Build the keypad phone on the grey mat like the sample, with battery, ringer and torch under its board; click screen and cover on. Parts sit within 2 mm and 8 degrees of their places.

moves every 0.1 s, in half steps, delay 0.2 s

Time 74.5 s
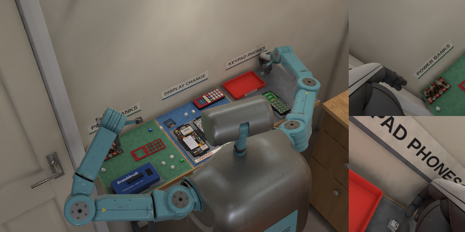C548 R594885669498600504467495594004t517533606i518560608m506544574e618829575 L432809505500600500554500416096t515512623i521394624m504394625e416800429

R487524495
R491522496
R492516498
L500500502
hold
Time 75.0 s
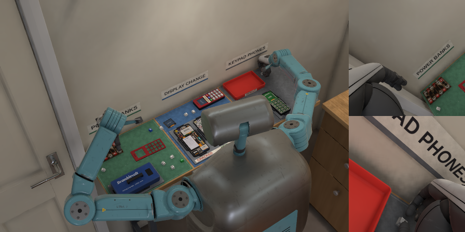C548 R593889667498600504466496594006t517533606i518562608m506544574e619830575 L431809505500600500554500416096t515512623i521394624m504394625e416800429

Rt500502500i500498500
Rt500505501i500495500
hold
Rt500503500i500495499
Rt501499500i501495500
Rt501498499i501498499
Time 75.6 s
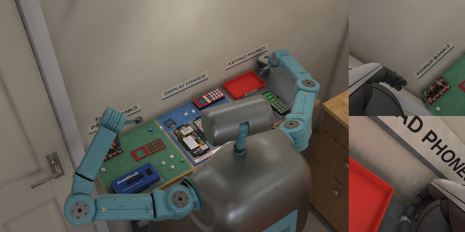C548 R592890668499600504466496594000t517536607i518559609m506544574e618831575 L431809505500600500554500416096t515512623i521394624m504394625e416800429

Rt501500498i501497498m500500497
Rt500502498
Rt500504498i500497498m500500497
Ri500497499m500500497
Rt500504499m500500497
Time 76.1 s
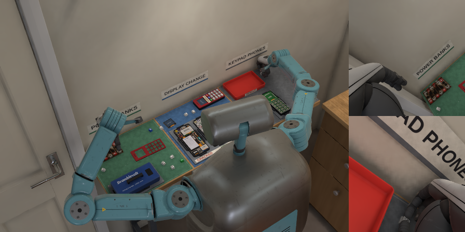C548 R592890667499600503466497594000t518535606i519556607m506544572e618831575 L431809505500600500554500416096t515512623i521394624m504394625e416800429

Rt500505498i500496498m500500497
Ri501495498m500500497
Rm500500497
R500498500
R500492498m500500497e507488498
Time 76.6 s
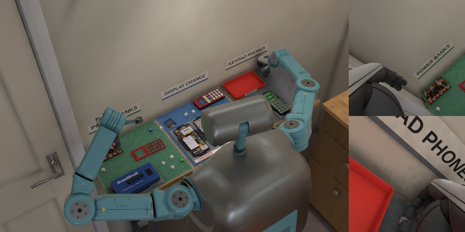C548 R592890667499600503466497594000t517535606i519556608m506544568e618831575 L431809505500600500554500416096t515512623i521394624m504394625e416800429

R503480486
R506468468500496500500
R512464445500492500500t501505498m500501498
R514466425500486502500
R515474413498480501500
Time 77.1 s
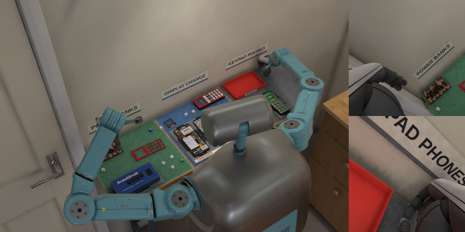C548 R593886664499600503465497594000t517535606i519556608m506544564e624827573 L431809505500600500554500416096t515512623i521394624m504394625e416800429

R514480409498472501500
R513486415498466501500
R513492425498462501500
R512498437496460501500
R511498449498458501500
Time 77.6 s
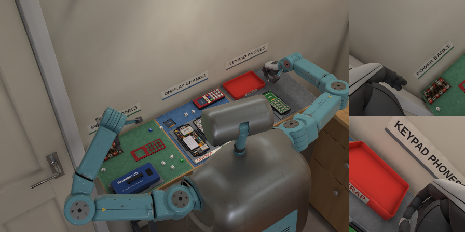C548 R597880643499600503447497585000t517535606i519556608m506545563e644820559 L431809505500600500554500416096t515512623i521394624m504394625e416800429

R509496457498458501500
R507496463498460501500
R504498466498460501500
R505498470498460501500
R506498475498460500500
